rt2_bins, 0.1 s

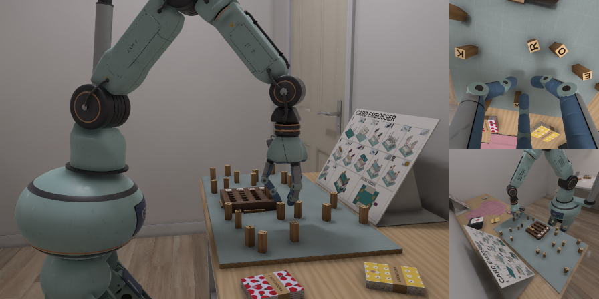R 428 -202 93, -1 0 -100, 95 -33 -1, 26, tips 0 -21 146, 18 10 147, -18 11 147. Base. Camera 189 -1007 364, 11 98 -18, 99 -12 -3

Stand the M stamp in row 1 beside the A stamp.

0 128 112 127 129 128 154 208 128 128 128 128 128 128 128 128 128 128 128 128
